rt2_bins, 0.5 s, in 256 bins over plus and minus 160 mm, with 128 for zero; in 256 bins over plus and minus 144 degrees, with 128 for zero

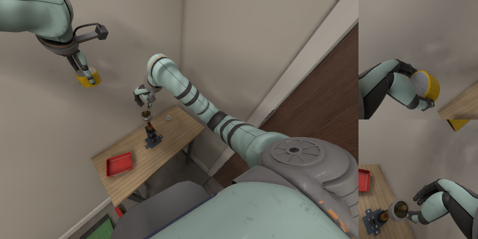R 480 -72 1081, 0 -1 -100, 78 63 -1, 25, tips 13 21 104, 18 58 105, 4 58 105. L 522 71 1230, -1 0 -100, -94 -34 1, 51, tips 13 -7 104, 17 -71 105, 3 -70 105. Base. Camera 91 -33 1445, 55 -29 -78, -44 -90 3

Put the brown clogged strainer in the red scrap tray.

0 127 132 105 128 128 127 173 128 128 128 128 128 128 128 128 128 128 129 129 128 128 128 141 128 128 128 128 128 128 128 128 128 128 128 128
